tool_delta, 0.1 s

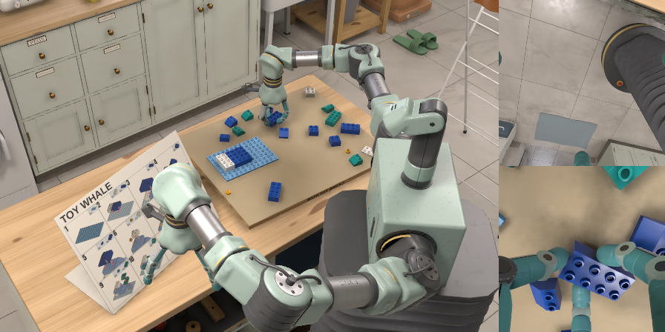R 84 1324 1639, 0 100 0, 63 0 77, 30, tips 0 -21 145, 21 11 146, -21 12 146. L -126 1054 813, 0 100 0, 10 0 99, 142, tips 0 82 147, 71 -41 147, -71 -41 147. Base. Camera 2253, 1 68 73, 100 -1 0

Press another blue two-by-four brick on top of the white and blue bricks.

R500459480500500505485t500508497i487494494m513494494 L500500500500500500500 B500500500
